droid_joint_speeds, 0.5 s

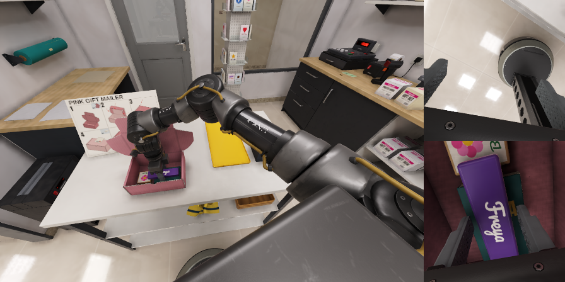R joints 94 -8 -117 72 -65 13 -82, 540 17 40, 0 0 -100, 96 -30 0, 54. L joints -9 137 26 119 -72 45 142, 380 412 386, 0 0 -100, 0 -100 0, 110. Torso joints 755. Base. Head -26 46. Camera 123 -35 612, 63 -30 -72, -43 -90 0

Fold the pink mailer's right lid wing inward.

[0.33, 0.26, 0.24, 0.48, -0.13, 0.09, 0.19, 0.67, -0.01, 0.00, 0.01, 0.00, 0.01, 0.00, 0.01, 0.00, 0.002, 0.000, 0.000, 0.000, 0.00, 0.00]
